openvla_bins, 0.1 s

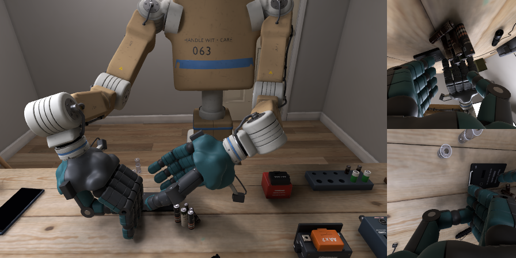R -189 207 555, 29 88 37, 96 -25 -15, 0, tips 0 30 144, 43 50 185, 14 50 185, -14 50 185, -43 50 185. L -74 140 554, -85 50 17, -9 19 -98, 79, tips 0 54 180, 43 -51 183, 14 -51 183, -14 -51 183, -43 -51 183. Camera 461, -3 -88 -48

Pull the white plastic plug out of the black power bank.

127 128 128 128 128 128 0 128 128 128 128 130 126 128 130 126 128 130 126 128 130 126 128 128 128 128 128 128 133 128 128 128 128 128 128 128 128 128 128 128 128 128 128 128
